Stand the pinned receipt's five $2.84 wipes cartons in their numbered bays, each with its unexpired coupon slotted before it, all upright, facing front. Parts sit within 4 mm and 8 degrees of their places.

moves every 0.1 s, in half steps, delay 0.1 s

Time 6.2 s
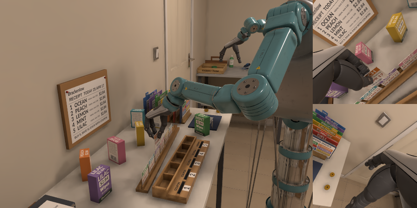C518 R608557629500600500425500566096t515488623i521606624m504606625e700512620 L501604476500600501594501467000t515461624i521449625m504447625e564547407

L580508423
L579512426499502498500
L571526434
L557542444
L534550467
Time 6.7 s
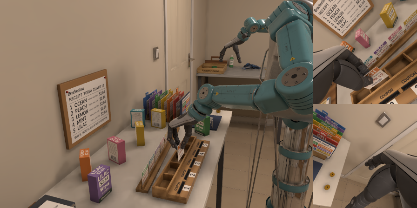C518 R608557629500600500425500566096t515488623i521606624m504606625e700512620 L521607458499600500594501465000t515461624i521449625m504447625e585538392

L513546488
L500530500500502500500
hold
hold
hold
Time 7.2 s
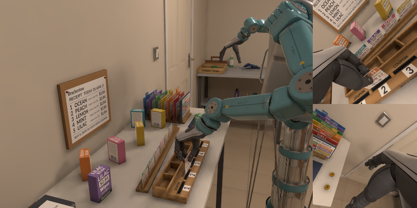C518 R608557629500600500425500566096t515488623i521606624m504606625e700512620 L525616454499600500593501464000t515461624i521449625m504447625e591540392

L499504498501494504500
L499510498502490508500
L501516498502492506500
L500520500
L500524500
